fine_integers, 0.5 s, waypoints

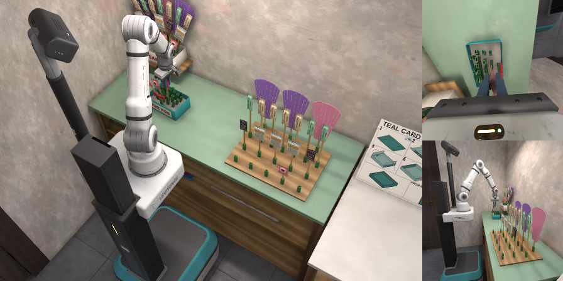R 475 209 204, 2 12 -99, -100 8 -1, 13. Base. Camera -595 -819 1566, 50 37 -78, 54 -84 -5
47508,20911,20428,-20704,22313,1221,1268,0,0,0

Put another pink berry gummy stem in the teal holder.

47599,21105,19097,-20703,22312,1219,869,3,4,5
